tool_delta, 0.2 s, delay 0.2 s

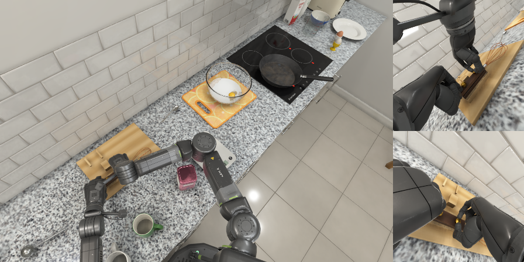R -248 999 375, 0 100 0, -59 0 81, 3, tips 16 33 107, 19 59 109, 6 45 62, -10 43 56, -22 41 51. L -299 992 314, -11 85 51, 18 52 -83, 0, tips 21 -44 80, 17 -51 125, 6 -44 75, -10 -40 66, -22 -38 60. Base. Camera 1046, 8 85 52, 100 -10 0

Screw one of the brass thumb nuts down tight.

R500502499500500498509t501493500i500507500m500499502r500499500l501500500 L499509511497500500500t500500500i501508497m500500500r500500501l500500500 B500500500
